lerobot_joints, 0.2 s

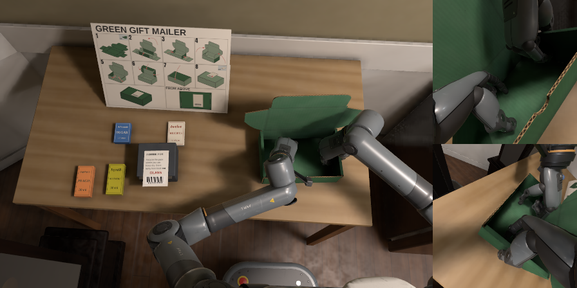R joints 35 42 -43 102 67 -86 -44, 515 -146 35, 1 -36 -93, -9 93 -35, 1, tips 17 34 123, 25 58 122, 6 46 63, -14 43 56. L joints 29 33 -60 109 11 -69 57, 520 9 18, 1 -1 -100, -96 29 -1, 36, tips 15 -9 123, 27 -80 124, 6 -44 73, -13 -40 65. Torso joints 662. Base. Camera 125 204 1213, 35 2 -94, 3 -100 -2
{"right_j1.pos": 35.4, "right_j2.pos": 41.9, "right_j3.pos": -42.9, "right_j4.pos": 102.1, "right_j5.pos": 67.1, "right_j6.pos": -86.5, "right_j7.pos": -44.3, "right_grip.pos": 1, "right_thumb_x.pos": 16.7, "right_thumb_y.pos": 34.3, "right_thumb_z.pos": 122.7, "right_index_x.pos": 24.5, "right_index_y.pos": 57.8, "right_index_z.pos": 122.4, "right_middle_x.pos": 5.6, "right_middle_y.pos": 45.6, "right_middle_z.pos": 62.9, "right_ring_x.pos": -13.6, "right_ring_y.pos": 43.5, "right_ring_z.pos": 56.3, "left_j1.pos": 28.9, "left_j2.pos": 33.4, "left_j3.pos": -60.0, "left_j4.pos": 108.9, "left_j5.pos": 11.0, "left_j6.pos": -68.5, "left_j7.pos": 56.9, "left_grip.pos": 38, "left_thumb_x.pos": 15.2, "left_thumb_y.pos": -9.4, "left_thumb_z.pos": 122.6, "left_index_x.pos": 26.6, "left_index_y.pos": -80.2, "left_index_z.pos": 124.4, "left_middle_x.pos": 5.6, "left_middle_y.pos": -43.9, "left_middle_z.pos": 73.1, "left_ring_x.pos": -13.2, "left_ring_y.pos": -40.5, "left_ring_z.pos": 65.5, "t1.pos": 661.8, "forward.pos": 0.0, "left.pos": 0.0, "turn_left.pos": 0.0}

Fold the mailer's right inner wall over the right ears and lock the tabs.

{"right_j1.pos": 35.2, "right_j2.pos": 42.4, "right_j3.pos": -41.2, "right_j4.pos": 103.2, "right_j5.pos": 68.0, "right_j6.pos": -86.3, "right_j7.pos": -43.1, "right_grip.pos": 0, "right_thumb_x.pos": 17.7, "right_thumb_y.pos": 42.1, "right_thumb_z.pos": 120.8, "right_index_x.pos": 24.5, "right_index_y.pos": 56.0, "right_index_z.pos": 122.1, "right_middle_x.pos": 5.6, "right_middle_y.pos": 44.9, "right_middle_z.pos": 63.1, "right_ring_x.pos": -13.6, "right_ring_y.pos": 43.0, "right_ring_z.pos": 56.7, "left_j1.pos": 27.7, "left_j2.pos": 33.4, "left_j3.pos": -60.9, "left_j4.pos": 107.4, "left_j5.pos": 8.8, "left_j6.pos": -66.5, "left_j7.pos": 57.7, "left_grip.pos": 36, "left_thumb_x.pos": 16.7, "left_thumb_y.pos": -11.4, "left_thumb_z.pos": 123.8, "left_index_x.pos": 26.2, "left_index_y.pos": -81.0, "left_index_z.pos": 124.6, "left_middle_x.pos": 5.6, "left_middle_y.pos": -43.9, "left_middle_z.pos": 73.2, "left_ring_x.pos": -13.2, "left_ring_y.pos": -40.5, "left_ring_z.pos": 64.7, "t1.pos": 661.3, "forward.pos": 0.0, "left.pos": 0.0, "turn_left.pos": 0.0}
